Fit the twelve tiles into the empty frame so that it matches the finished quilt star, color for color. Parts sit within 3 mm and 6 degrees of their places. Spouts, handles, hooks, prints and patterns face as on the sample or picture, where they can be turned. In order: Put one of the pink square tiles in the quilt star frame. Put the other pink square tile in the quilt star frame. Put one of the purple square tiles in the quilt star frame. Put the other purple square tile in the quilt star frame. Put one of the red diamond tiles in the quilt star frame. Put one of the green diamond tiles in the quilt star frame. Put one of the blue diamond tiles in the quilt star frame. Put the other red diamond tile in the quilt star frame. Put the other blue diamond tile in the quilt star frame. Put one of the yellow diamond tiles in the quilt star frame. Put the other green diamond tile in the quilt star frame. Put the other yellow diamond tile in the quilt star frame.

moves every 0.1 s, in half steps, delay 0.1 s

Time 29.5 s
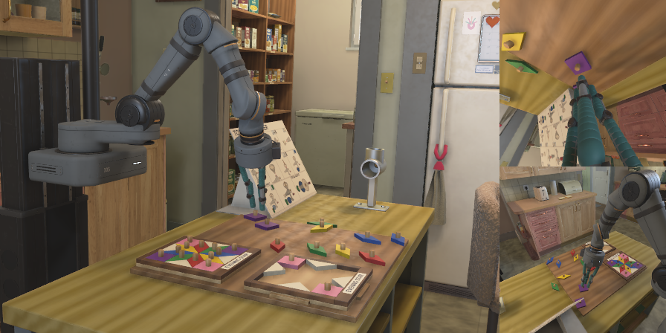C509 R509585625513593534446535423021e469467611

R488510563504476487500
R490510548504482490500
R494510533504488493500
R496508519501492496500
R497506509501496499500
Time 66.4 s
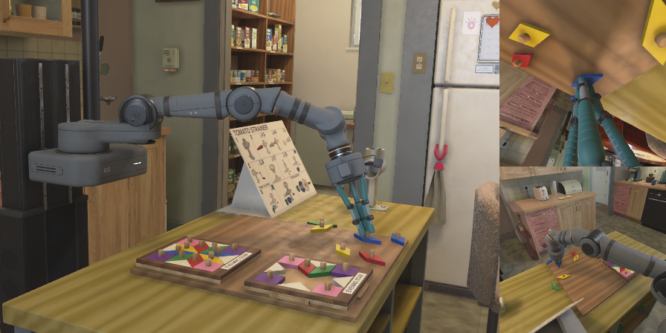C509 R580594595532590470435544562013e499516624

R500496500
R497478494500498500500
R491460483500496500500
R479454456500486500500
R465460426501478501500
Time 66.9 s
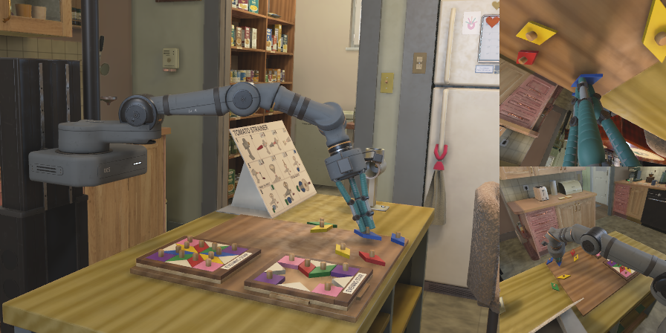C509 R579590593533590471434544560012e498511623

R457470408501472501500
R457478405501470501500
R455482404501470501500
R455486407500470500500
R455490407500470500500
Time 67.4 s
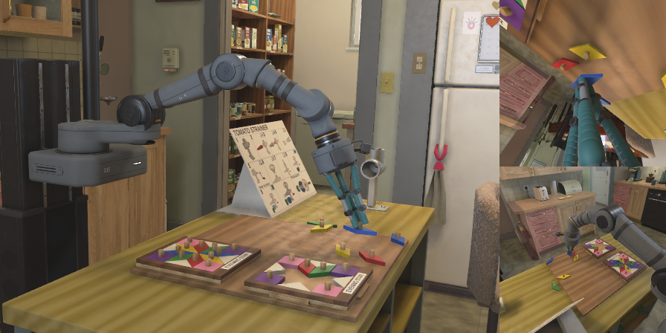C509 R568582570539590480420544542012e489494605

R454492405500470500500
R457494405503468500500
R455496404501468499500
R457498405500468500500
R455502407500470500500
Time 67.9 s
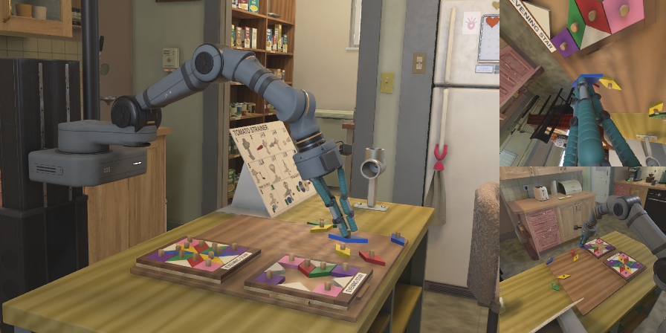C509 R556580544542590491412543518012e479490581

R458508410500470500500
R462516418501472499500
R471524437501480499500
R480530457499486499500
R492530479
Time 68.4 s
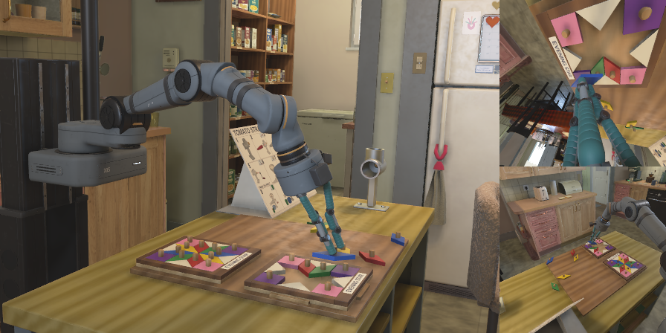C509 R545583521543590503410543496012e472502559

R498524493
R500514500
hold
hold
hold
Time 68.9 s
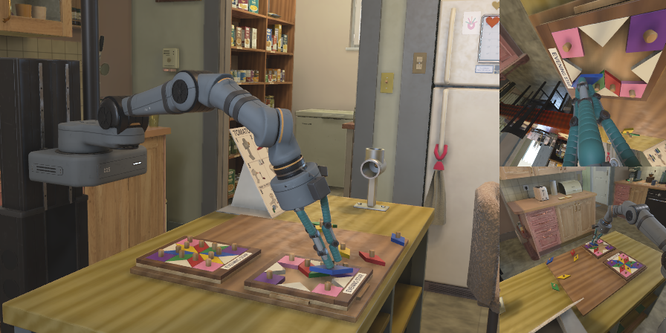C509 R543588519543590503410543493012e471506557

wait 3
R500502500
R499506499
R500508497501502501500
R501510499
R500512500
R501512501
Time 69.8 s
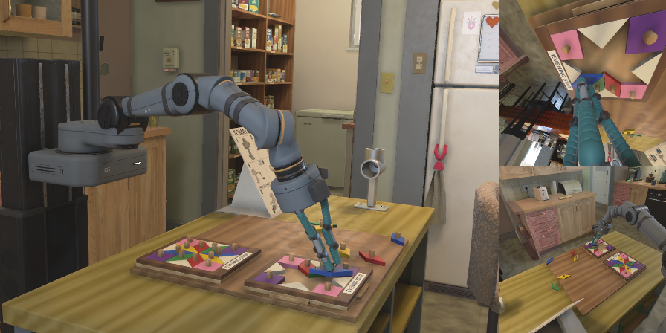C509 R543590518542591503410542494012e472508556

R501508501
R501508501
R500506500
hold
hold
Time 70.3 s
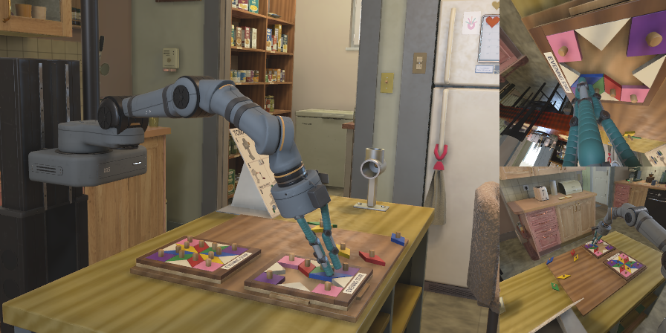C509 R544592519542591503410542494012e472509556

R500500500500500500510
R500500500500500500508
hold
hold
R500498500
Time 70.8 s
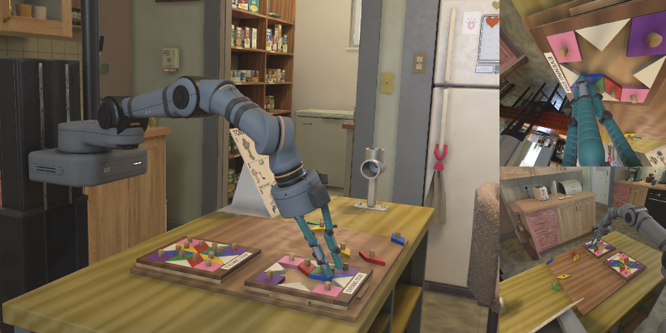C509 R544592519542591503410542494020e472509556

R500480500
R503460503
R519454526500506500500
R540462554500516500500
R558478573499520501500
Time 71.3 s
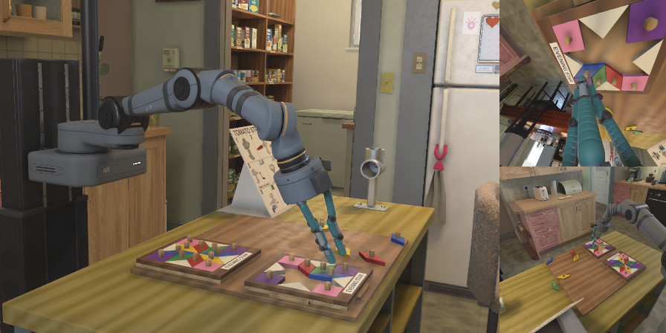C509 R546584522543590502410543497020e472505558

R561492578499522501500
R559504577500524500500
R561508576500524500500
R559510574500522500500
R555514567499520499500
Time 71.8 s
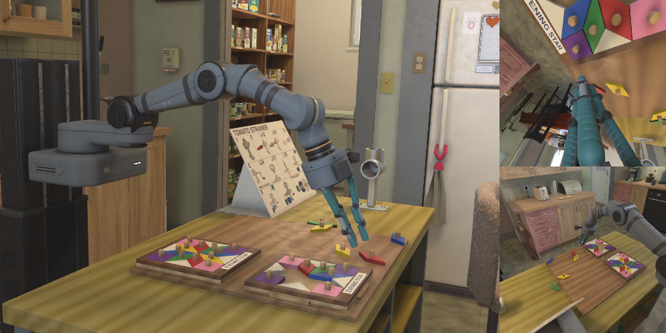C509 R563583543542590493411543516020e483501577

R543516554499516499500
R534516543499512499500
R522516526501508499500
R515514516501506499500
R506510505
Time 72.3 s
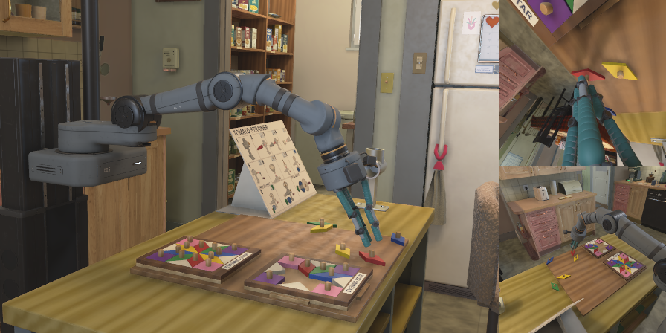C509 R573588555542590488414543527020e490506589

hold
hold
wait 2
R501506501
R501514501
R500520500
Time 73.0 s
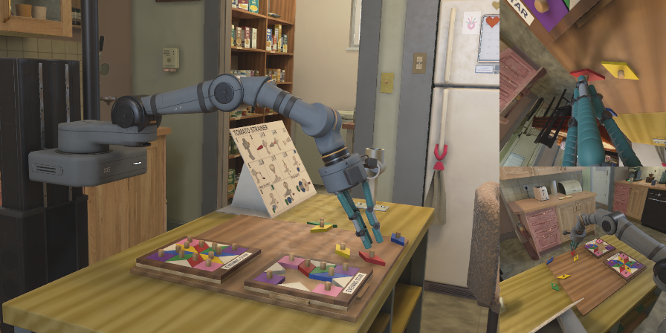C509 R573589555542590487414544528020e491508589

R500520500
R500516500
R500510500
R500506500
R500504500
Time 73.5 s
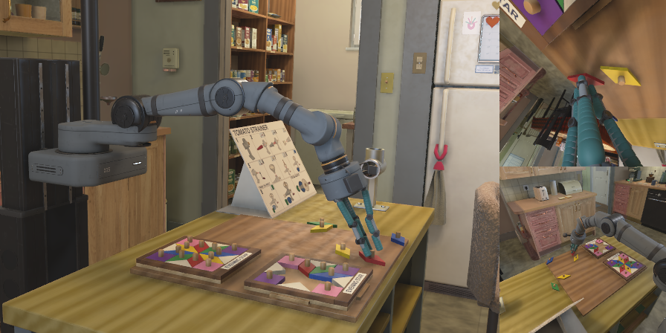C509 R573593555542590487414544528020e491510589

hold
hold
R500500500499500501479
hold
hold
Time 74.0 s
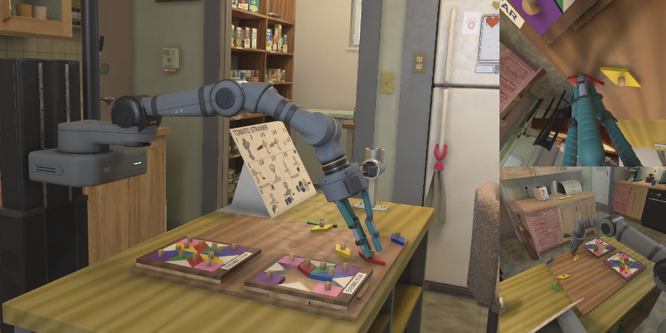C509 R573594555542590487414544527020e491511589

hold
hold
hold
R500496500
R497478494
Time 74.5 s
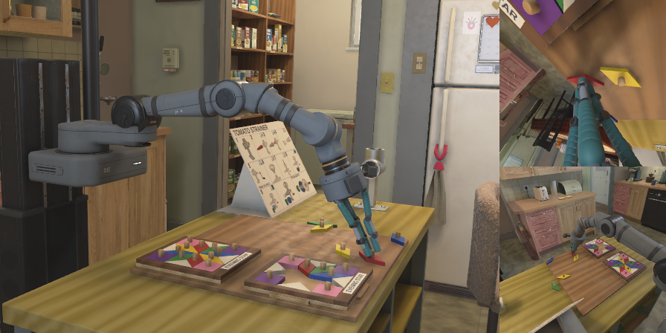C509 R573594555541590487414543527012e492511589

R490460488500504500500
R468456464500514500500
R445462441500522500500
R434472425500526500500
R431482422500528500500
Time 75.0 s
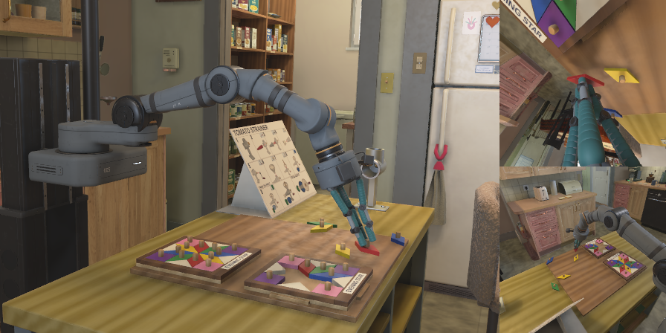C509 R567585548541590483417544535012e487501588

R429490421500528500500
R429494421499528501500
R428496419500530503500
R429500421500530503500
R432506423500528500500
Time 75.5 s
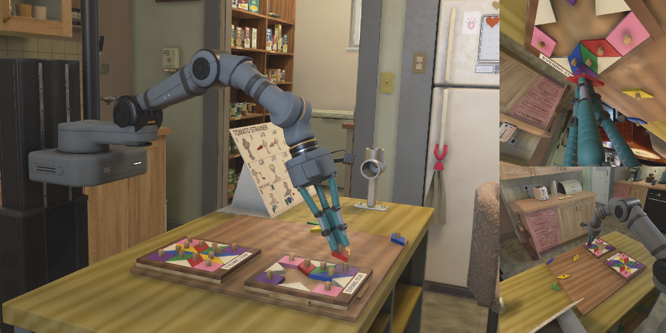C509 R547582527535590473430544556012e479493581

R439510430499526499500
R451516444499520501500
R463520460499514501500
R481522477499508501500
R493522493500504500500
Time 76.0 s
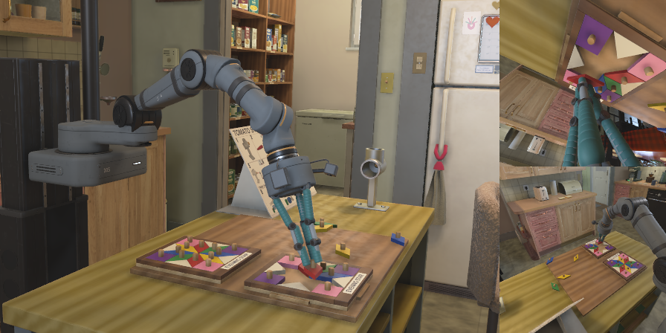C509 R532585510528590466443544569012e474495573

R500514500
hold
hold
hold
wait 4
R500502503500498500500
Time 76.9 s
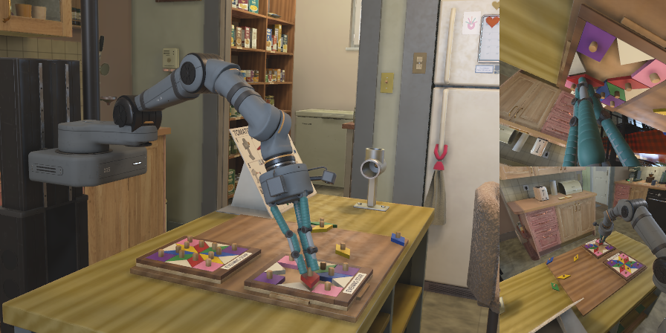C509 R531588509528590466444544570012e474496573

R502506504
R501508501
R500510500
R499510499
R497510497
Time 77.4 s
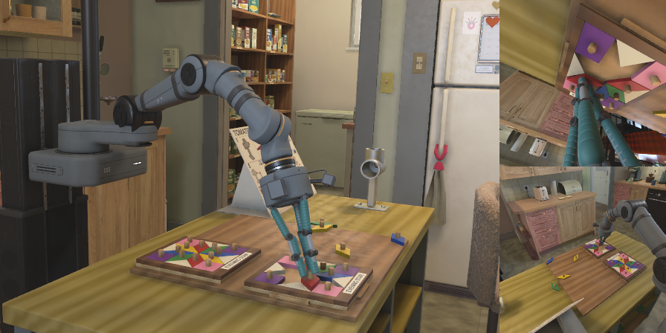C509 R532590509528590466443544570012e474497572

R498508496
R500506497
hold
hold
hold
R500500500501500501510
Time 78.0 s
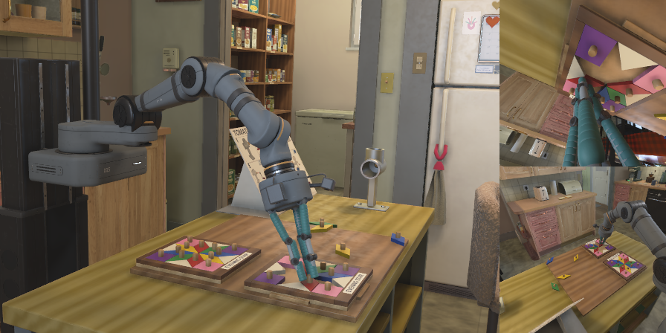C509 R531592509528590466444544570012e474498572

R500500500501500501508
hold
hold
R501492501
R506472503500498500500
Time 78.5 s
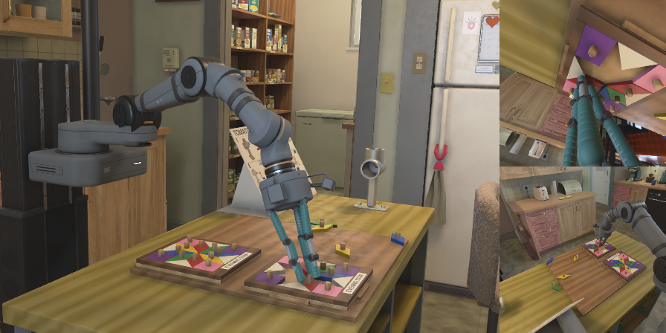C509 R531592509528590466443544570020e475499571

R520460513499494499500
R548466531497488497500
R568480544497484497500
R570492543497484497500
R555498535499486499500
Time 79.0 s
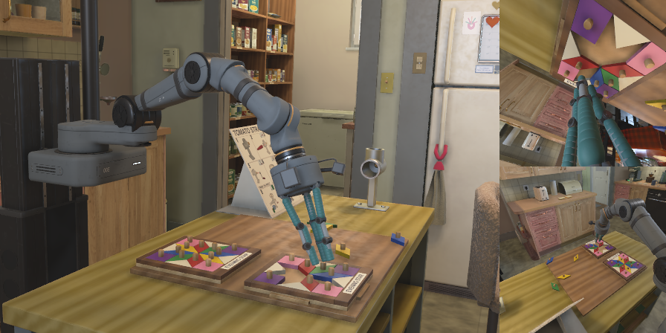C509 R541584515532589467439545564021e477496575

R539500525500488497500
R527498515
R513500507
R503502503499498499500
R500500500
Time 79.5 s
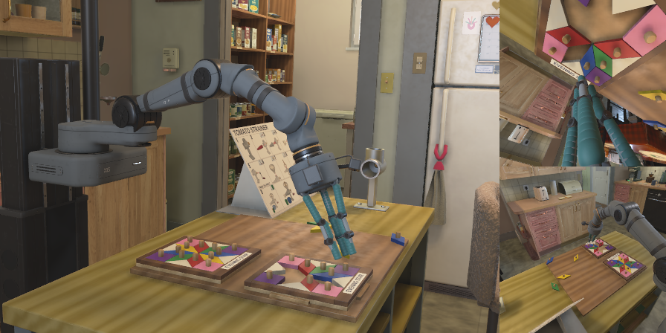C509 R551584521535588469434547559020e481499578

R500498500500500500500
hold
hold
B500502500
B500510500
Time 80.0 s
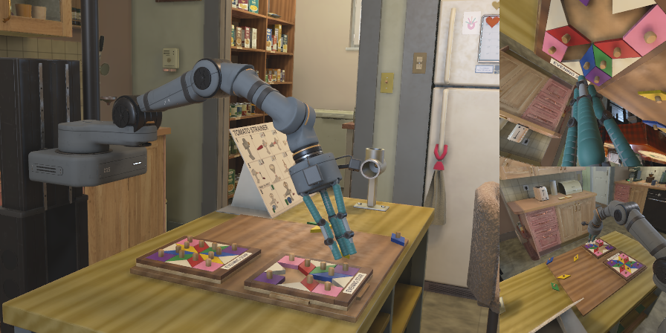C509 R551584521536588469434547558021e481499578

B500522500
B500535500
B500545500
B500553500
B500559500
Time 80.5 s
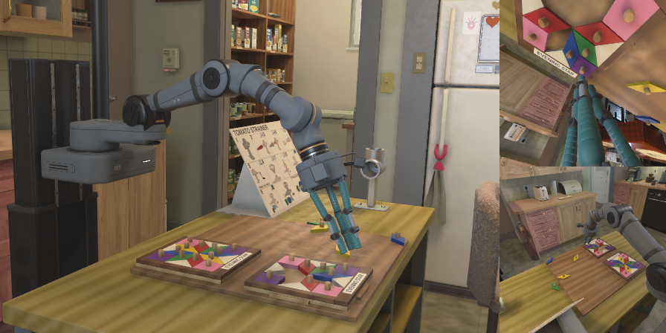C509 R557584533536588469434547558020e487499590

B500563500
B500564500
B500563500
B500559500
B500552500
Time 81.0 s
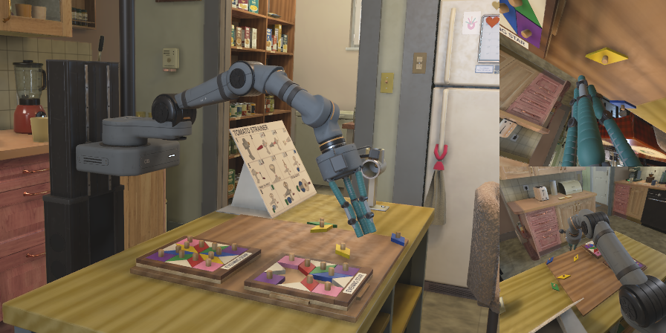C509 R572584564536588469434547558021e502499621

B500543500
B500533500
B500522500
B500510500
hold
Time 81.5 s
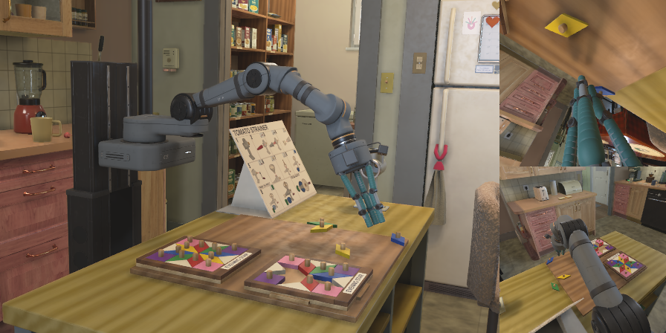C509 R582584584536588469434547558021e511499641

hold
R517502511499496499500 B500501500
R541504527499490499500
R559506539497486497500
R561510535497486494500
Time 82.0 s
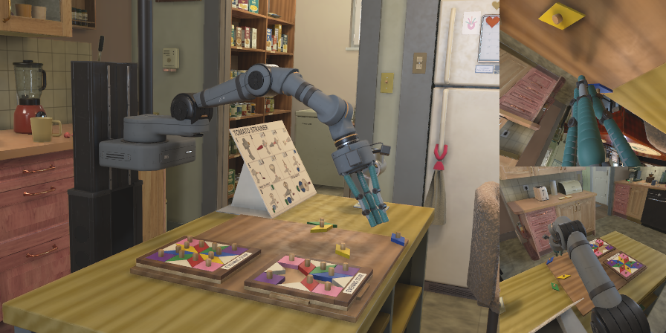C509 R586584587537588470432548556021e513501642

R553512531498486496500
R546512527498488496500
R532514519497492497500
R517514511499496499500
hold
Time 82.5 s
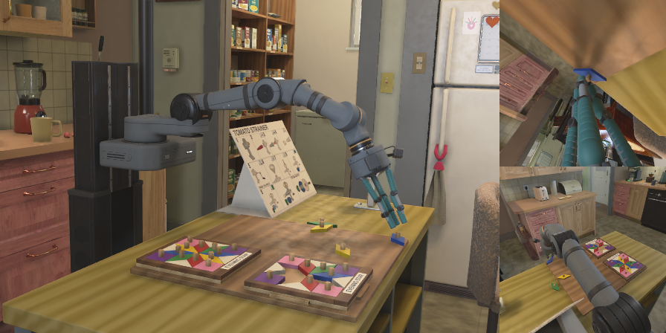C509 R599588594543586472428551547021e518510644

R503502500
hold
hold
hold
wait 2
R499500499
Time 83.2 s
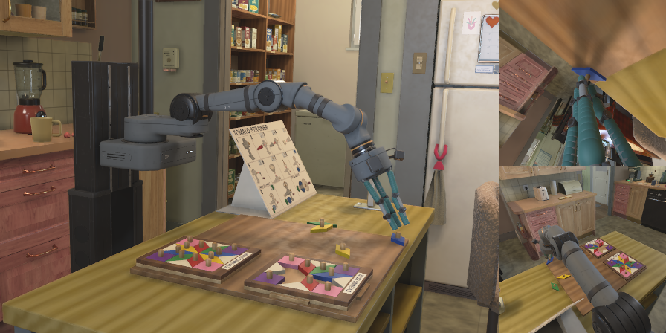C509 R600589595543586472428551546021e519511644

hold
hold
hold
R499506501
R496514502
R496518502
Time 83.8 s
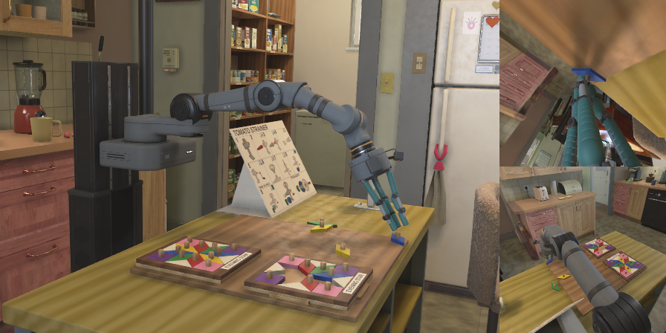C509 R599590595543586472428551546021e519511644

R499518501
R501516501
R501512499499500499500
hold
R500502500
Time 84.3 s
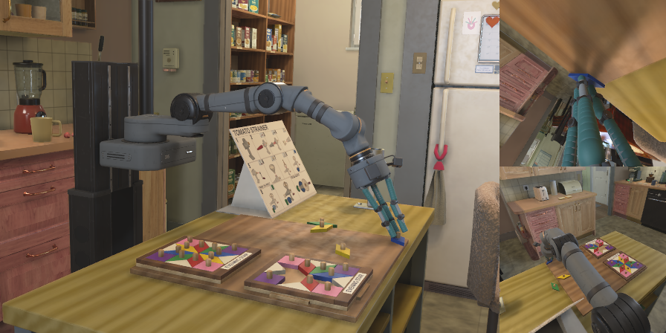C509 R599594595544586472428552546021e519513645

hold
R500502500
R500500500500500500479
hold
hold
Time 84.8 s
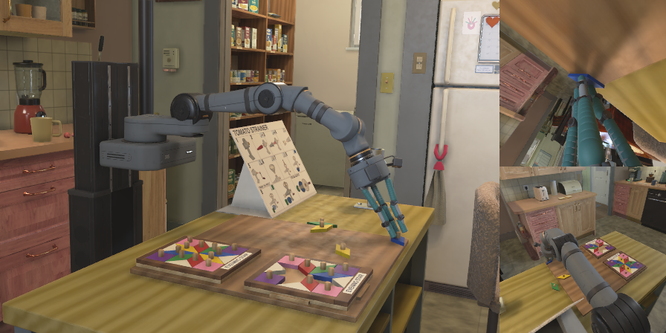C509 R599594595544585472428552546018e519513645

hold
hold
hold
hold
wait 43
R500496500
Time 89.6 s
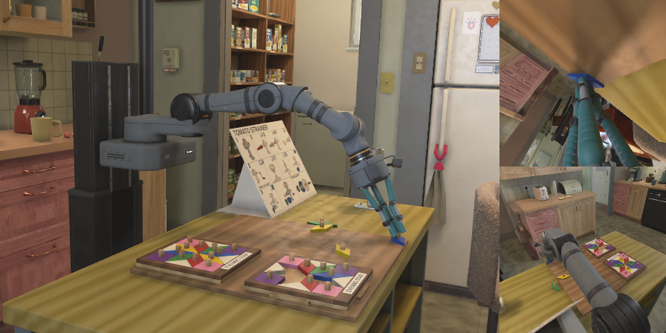C509 R599594595544586472428552546012e519513645

R497480500500496500500
R492462503500490500500
R482460508503480500500
R475468512503470500500
R469478512501464501500
